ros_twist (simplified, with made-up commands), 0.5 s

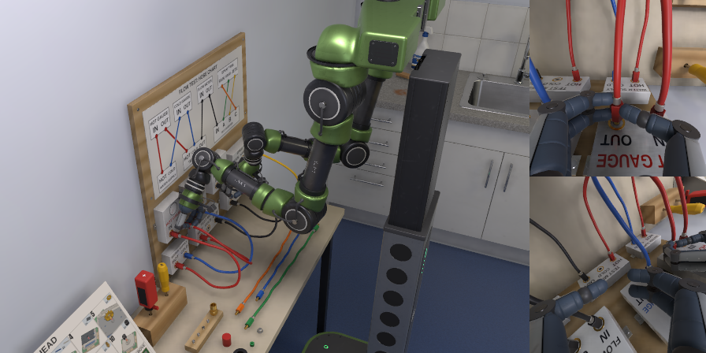R 465 70 1081, 37 47 -80, 22 80 56, 24, tips 0 -21 130, 12 20 130, -12 20 130. L 528 241 1054, 17 0 -99, 7 100 2, 7, tips 0 10 126, 12 -13 131, -12 -13 132. Base. Camera -259 1354 2106, 36 -76 -54, -91 -42 -1

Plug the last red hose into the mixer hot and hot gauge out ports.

right_twist: {linear: {x: 0.001, y: 0.001, z: -0.001}, angular: {x: 0.00, y: 0.00, z: 0.00}}
right_gripper: {position: 0.024}
right_thumb: {thumb_x: 0.000, thumb_y: 0.000, thumb_z: 0.000}
right_index: {index_x: 0.000, index_y: 0.000, index_z: 0.000}
right_middle: {middle_x: 0.000, middle_y: 0.000, middle_z: 0.000}
left_twist: {linear: {x: 0.015, y: -0.001, z: 0.001}, angular: {x: 0.00, y: 0.00, z: 0.00}}
left_gripper: {position: 0.000}
left_thumb: {thumb_x: 0.000, thumb_y: -0.006, thumb_z: -0.008}
left_index: {index_x: 0.000, index_y: 0.006, index_z: -0.006}
left_middle: {middle_x: 0.000, middle_y: 0.006, middle_z: -0.006}
cmd_vel: {linear: {x: 0.000, y: 0.000}, angular: {z: 0.000}}
